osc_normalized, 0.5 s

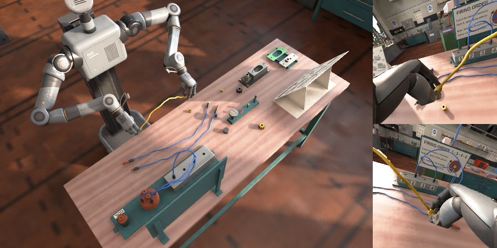R 516 -87 1009, 24 30 -92, 95 -25 16, 9, tips 14 30 124, 24 56 126, 6 54 124, -14 43 56. L 520 266 1016, 22 -30 -93, -95 -26 -15, 9, tips 14 -29 124, 24 -55 125, 6 -54 124, -13 -42 57. Base. Camera 1324 -383 2282, -43 34 -83, 65 76 -3

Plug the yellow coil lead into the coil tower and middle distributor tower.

[0.047, -0.177, 0.159, 0.518, -0.072, -0.076, 1.00, 0.000, 0.000, 0.000, 0.000, 0.000, 0.000, 0.000, 0.000, 0.000, 0.000, 0.000, 0.000, 0.033, -0.307, 0.123, -0.525, -0.086, 0.089, 1.00, 0.000, 0.000, 0.000, 0.000, 0.000, 0.000, 0.000, 0.000, 0.000, 0.000, 0.000, 0.000, 0.000, 0.000, 0.000]
